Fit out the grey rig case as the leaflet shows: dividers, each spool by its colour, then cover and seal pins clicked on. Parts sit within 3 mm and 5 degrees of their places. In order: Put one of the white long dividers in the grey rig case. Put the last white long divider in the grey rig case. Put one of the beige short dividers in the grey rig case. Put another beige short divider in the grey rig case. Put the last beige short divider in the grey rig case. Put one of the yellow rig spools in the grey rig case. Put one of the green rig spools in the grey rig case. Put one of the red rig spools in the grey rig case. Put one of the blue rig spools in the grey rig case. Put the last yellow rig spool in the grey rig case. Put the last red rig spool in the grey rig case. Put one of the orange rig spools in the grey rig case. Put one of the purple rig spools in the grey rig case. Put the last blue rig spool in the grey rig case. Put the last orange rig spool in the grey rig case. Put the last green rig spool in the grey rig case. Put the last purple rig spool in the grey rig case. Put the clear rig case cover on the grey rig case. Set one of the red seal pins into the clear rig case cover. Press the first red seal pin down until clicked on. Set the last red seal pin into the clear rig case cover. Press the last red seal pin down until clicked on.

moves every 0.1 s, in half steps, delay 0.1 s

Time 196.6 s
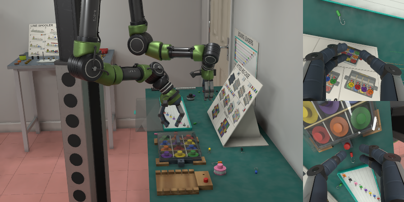C519 R521660651503600500403503524024t500478647i512519647m488519646e441584599 L567651707500600500488500599023t500521645i512480647m488480646e488586719

hold
hold
hold
hold
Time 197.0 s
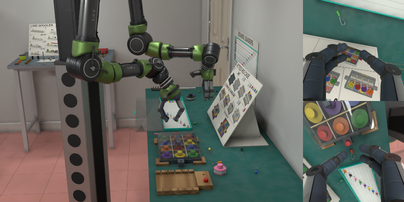C519 R521656651503600500403503524023t500479646i512519647m488519646e440584598 L566651707500600500488500599023t500521645i512480647m488480646e488586719

hold
B499495502
B496486506
B494475511
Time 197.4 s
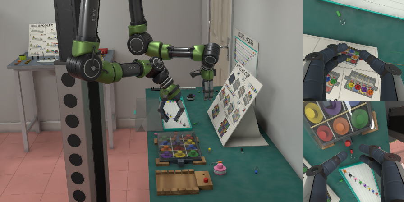C519 R521656651502600499403503523023t500479646i512519647m488519646e440584598 L566651707500600500487500599023t500521645i512480647m488480646e488586718

B491466515
B489456518
B487448521
B487442524
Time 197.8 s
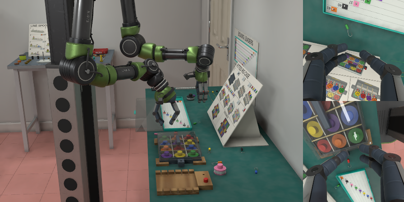C519 R514656639503600500402503519023t500479646i512519647m488519646e436584585 L557651698500600500483500599023t500521645i512480647m488480646e479586708

B486438527
B485434529
B484432529
B484432529
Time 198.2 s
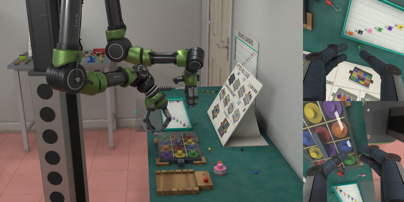C519 R504656620503600500401503511023t500479646i512519647m488519646e431584561 L542651682500600500475500597023t500521645i512480647m488480646e465586686

B484433528
B485436527
B486440525
B488447523
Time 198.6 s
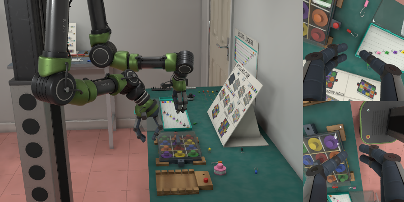C519 R495656599503600500400503503023t500479646i512519647m488519646e428584534 L528650663500600500467500595023t500521645i512480647m488480646e451586661

B489454520
B491463516
B493473512
B496483507
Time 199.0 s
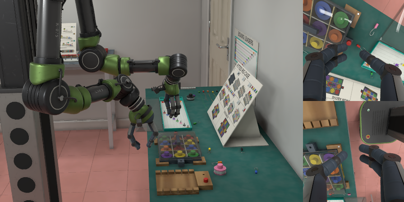C519 R491656584503600501400503498023t500479646i512519647m488519646e427584514 L520650651500600500462500593023t500521645i512480647m488480646e442586643

hold
hold
hold
R515502492500514500500 B500499500
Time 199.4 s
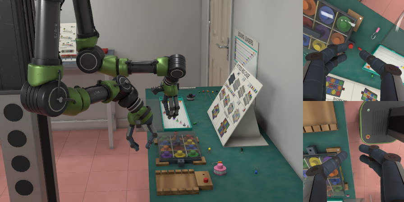C519 R491656583503600500400503497023t500479646i512519647m488519646e427584510 L519651649500600500462500592023t500521645i512480647m488480646e440586639

R533504477500528500500
R556508461500548500500
R577512451500564500500
R591514446500574500500
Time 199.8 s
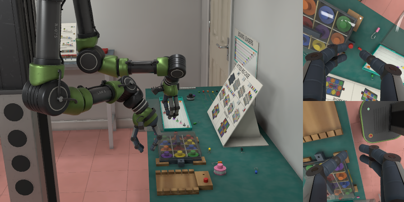C519 R496657579502600500401502513023t500479646i512519647m488519646e427584513 L519651649500600500462500592023t500521645i512480647m488480646e440586639

R598514445500580500500
R601516442500584500500
R601516440500586500500
R602516437500586500500
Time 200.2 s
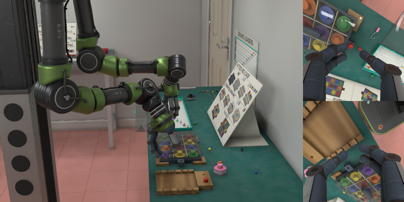C519 R512660570501600500416501554023t500479646i512519647m488519646e432586522 L519651649500600500462500592023t500521645i512480647m488480646e441586639

R602514437500584500500
R603514438500584500500
R603514438499584501500
R600514441499582501500
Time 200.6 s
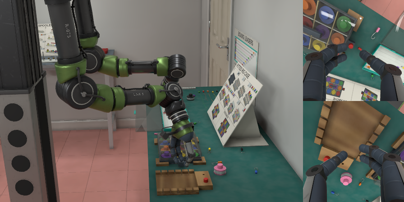C519 R528663561501600501449500586023t500479646i512519647m488519646e444586532 L519651649500600500462500592023t500521645i512480647m488480646e440586639

R594512443499578501500
R578510452499566501500
R559506461499552499500
R536502474499532499500
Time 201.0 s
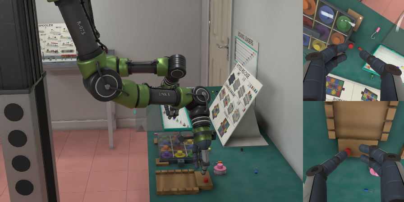C519 R543665552500600500488500599023t500479646i512519647m488519646e463583539 L519651649500600500462500592023t500521645i512480647m488480646e440586639

hold
hold
hold
hold
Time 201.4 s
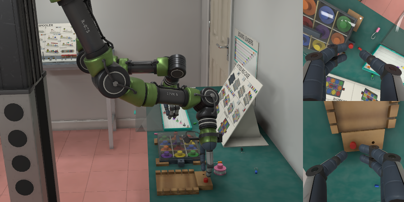C519 R546665550500600500498500600023t500479646i512519647m488519646e469581540 L519651649500600500462500592023t500521645i512480647m488480646e440586639

hold
hold
hold
R499500501
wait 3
R499514499
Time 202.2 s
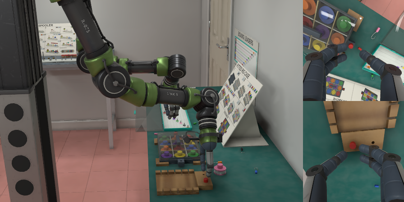C519 R547665550500600500498500600023t500479646i512519647m488519646e469580540 L519651649500600500462500592023t500521645i512480647m488480646e440586639

R499530496
R499540496
R499540499t500504500i500496500m500496500
R499528499500500500500t500505500i500495500
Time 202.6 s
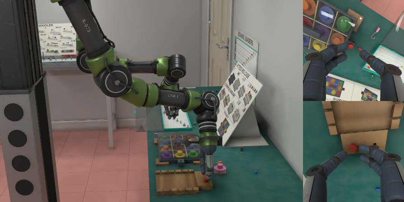C519 R547669550500600500498500600023t500479646i512519647m488519646e471580540 L519651649500600500462500592023t500521645i512480647m488480646e440586639

R497516500t500505500i500495500m500495500
Rt500505500i500495500m500495500
Rt500505500i500495500m500495500
Rt500505500i500495500m500495500
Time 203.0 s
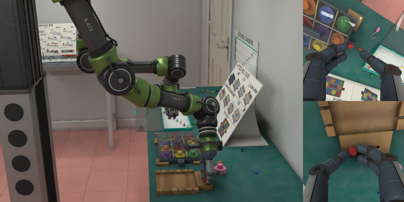C519 R547673550500600500498500600013t500484646i512514647m488515646e473579541 L519651649500600500462500592023t500521645i512480647m488480646e440586639

Rt500500499i500499500m500495500
Rt500499499m500495500
Rm500495500
Rm500495500
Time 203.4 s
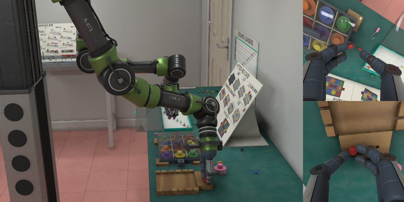C519 R547673550500600500498500600009t500485646i512513647m488509647e473579541 L519651649500600500462500592023t500521645i512480647m488480646e440586639

Rt500504499i500496499m500499499
Rt500508497i500493497m500497497
Rt500511496i500491497m500495497
Ri500490496
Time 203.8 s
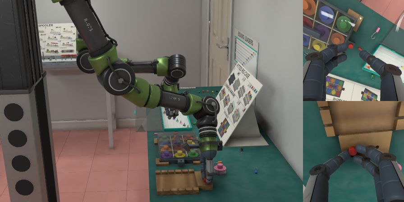C519 R547673550500600500498500600006t500486645i512513647m488505646e473579541 L519651649500600500462500592023t500521645i512480647m488480646e440586639

hold
R499488499
R497474500t500507497
R497458503501506499500i500489496
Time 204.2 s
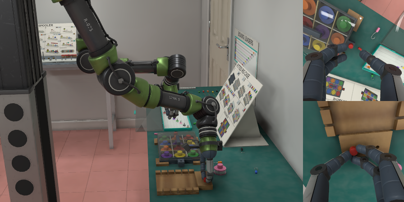C519 R547672550500600500498500600002t500488644i512513647m488501644e473579541 L519651649500600500462500592023t500521645i512480647m488480646e440586639

R495448510504514499500
R491454524507530496500
R491462538512548495500
R487472552516562491500
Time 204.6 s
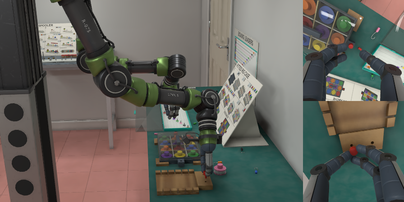C519 R546666551501600502505498600002t500488644i512513647m488501644e470580540 L519651649500600500462500592023t500521645i512480647m488480646e440586639

R487476557519572491500
R485478561519576491500
R483478563519578491500
R483476563520578490500
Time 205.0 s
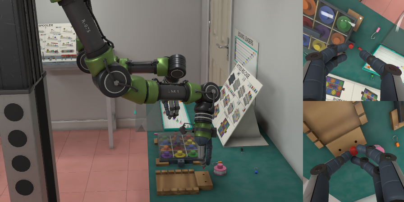C519 R545662560508599509540488591002t500488644i512513647m488501644e469580541 L519651649500600500462500592023t500521645i512480647m488480646e440586639

R482478561520578490500
R479482561520578493500
R475488559517578495500
R468498558513578502500
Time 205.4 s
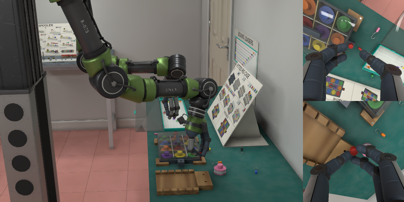C519 R542658570519597514573477565002t500488644i512513647m488501644e467581541 L519651649500600500462500592023t500521645i512480647m488480646e440586639

R458508553509580508500
R452520548508580515500
R446528545506578519500t500506498i500488495
R444534539503574521500
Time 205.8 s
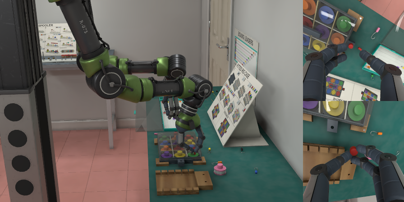C519 R537659579522597510593476526002t500488644i512513647m488501644e465582541 L519651649500600500462500592023t500521645i512480647m488480646e440586639

R445534535501568523500
R452530527500558521500
R462524520500546518500
R475516511502528511500
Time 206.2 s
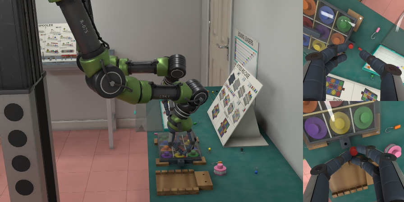C519 R528665585514599504598487488002t500488644i512513647m488501644e465582543 L519651649500600500462500592023t500521645i512480647m488480646e440586639

hold
R494502502501506501500
R497500500
hold
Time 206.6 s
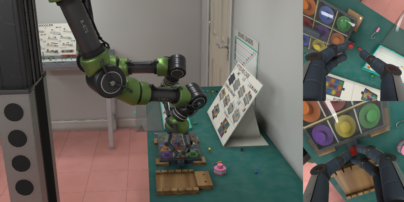C519 R526667587509600503597492476002t500488644i512513647m488501644e465581543 L519651649500600500462500592023t500521645i512480647m488480646e440586639

hold
R500502497501500499500
R502504496502498496500
R502506496
R500506497
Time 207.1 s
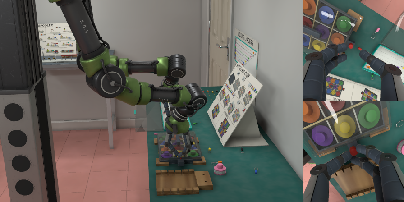C519 R526667587509600503597492476002t500488644i512513647m488501644e465581543 L519651649500600500462500592023t500521645i512480647m488480646e440586639

R499506499501500499500
R499508499
R499510499
R499510499
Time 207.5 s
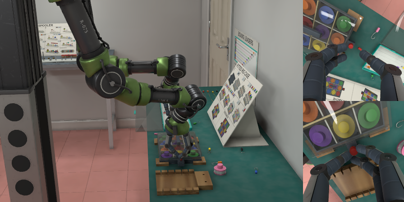C519 R526668586511599504597491476002t500488644i512513647m488501644e465582542 L519651649500600500462500592023t500521645i512480647m488480646e440586639

R499510499
R499510499
hold
hold
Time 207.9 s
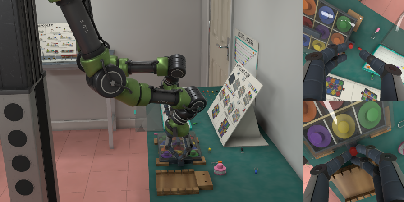C519 R526670586511599504597491476002t500488644i512513647m488501644e465581543 L519651649500600500462500592023t500521645i512480647m488480646e440586639

hold
hold
Ri500487495
R497502500
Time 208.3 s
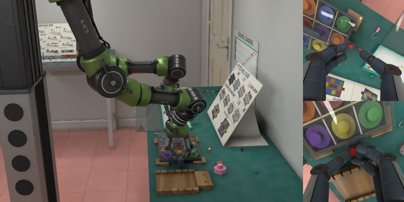C519 R526670586510599504597491476002t500488644i512513647m488501644e466581543 L519651649500600500462500592023t500521645i512480647m488480646e440586639

Rt500511496i500483493m500496498
R497506500t500516493i500480491m500493496
R499510499m500493496
R499512499i500479490
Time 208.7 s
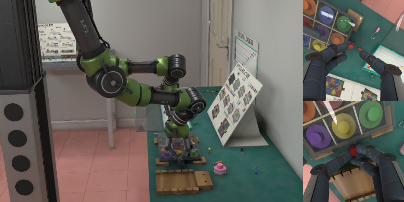C519 R526671586511599504597491476000t500489644i512513647m488499643e466581543 L519651649500600500462500592023t500521645i512480647m488480646e440586639

R499514499
R499514499
R497516497
hold
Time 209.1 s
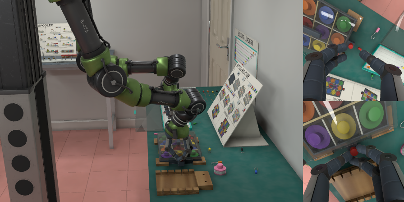C519 R526671586511599504597491476000t500490643i512513646m488497642e466581543 L519651649500600500462500592023t500521645i512480647m488480646e440586639

R497510497
R499498499t500516492i500481493
R499494499t500508497i500490497m500498499
Rt500500499i500499500m500499500
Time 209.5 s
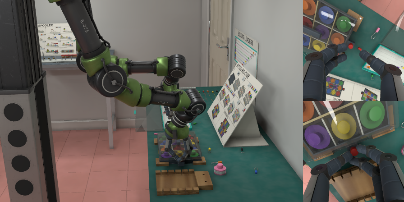C519 R526672586511599504597491476000t500490643i512514646m488497642e466581543 L519651649500600500462500592023t500521645i512480647m488480646e441586639

R500494500t500498500i500501500m500502500
Rt500498500i500502499m500503500
Rt500497500i500503499m500505500
Rt500494500i500505499m500512502
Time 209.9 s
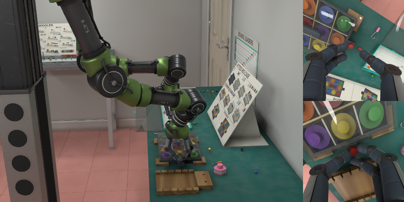C519 R526671586511599504597491476003t500487644i512516647m488499642e466581543 L519651649500600500462500592023t500521645i512480647m488480646e440586639

Rt500492501m500515503
Rt500495502i500502501m500514504
Rm500510503
Ri500499500m500506502
